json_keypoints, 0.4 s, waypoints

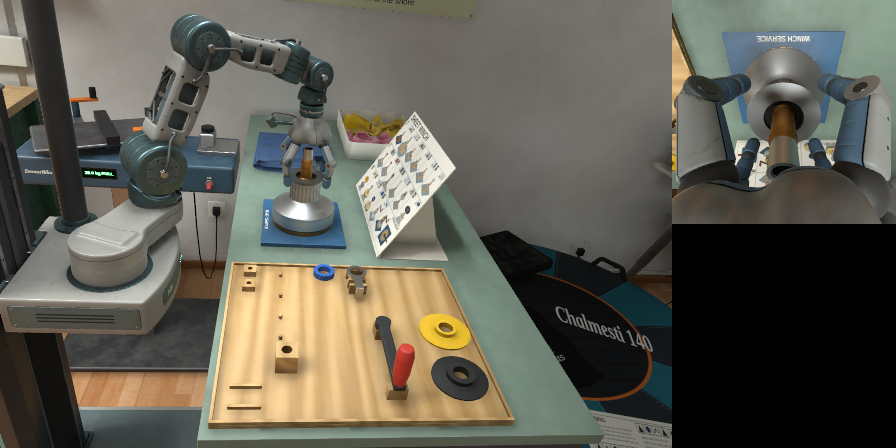R 457 355 998, 0 0 -100, 70 71 0, 117, tips 0 -68 157, 68 0 157, 0 68 157, -68 0 157. Base. Camera 374 -851 1550, 13 86 -50, 99 -9 10
{"arm": {"points": [456.9, 354.5, 1117.6, 409.2, 305.9, 997.4, 505.5, 403.2, 997.8], "thumb": [0.0, -67.6, 157.2], "index": [68.1, 0.0, 157.4], "middle": [0.0, 68.2, 157.2], "ring": [-67.8, 0.0, 157.4]}, "base": [0.0, 0.0, 0.000]}

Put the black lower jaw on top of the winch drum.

{"arm": {"points": [457.7, 352.1, 1198.9, 410.9, 304.5, 1078.8, 505.1, 399.7, 1079.1], "thumb": [0.0, -64.5, 157.2], "index": [65.4, 0.0, 157.4], "middle": [0.0, 64.5, 157.2], "ring": [-65.1, 0.0, 157.4]}, "base": [0.2, 0.0, 0.000]}
